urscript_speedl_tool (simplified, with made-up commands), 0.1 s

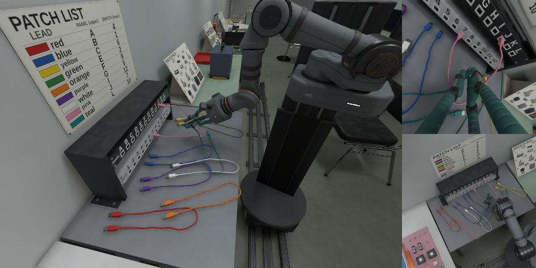R -61 470 650, -75 59 29, -56 -81 20, 16. Base. Camera 576, -1 63 77, 100 1 0

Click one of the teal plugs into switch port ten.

speedl(in_tool([-0.007, 0.042, 0.044, 0.01, 0.47, -0.32]), a=5)
rq_move(255)
set_base([0.000, 0.000, 0.00])
